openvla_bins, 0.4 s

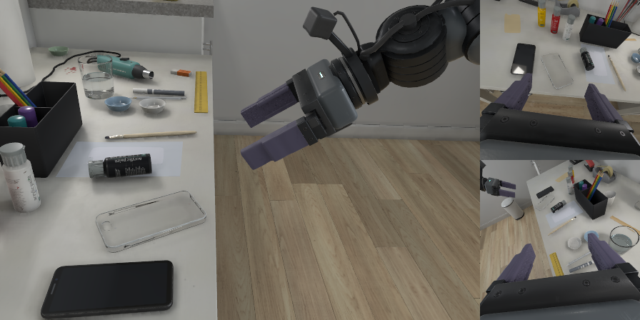R -156 -398 879, -11 88 -45, -98 -4 17, 94. L 18 -34 482, -85 44 30, 1 -55 83, 94. Base. Camera 374, 7 -86 -51

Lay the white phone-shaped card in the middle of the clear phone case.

128 128 128 128 128 128 255 119 125 136 128 131 118 255 128 128 128
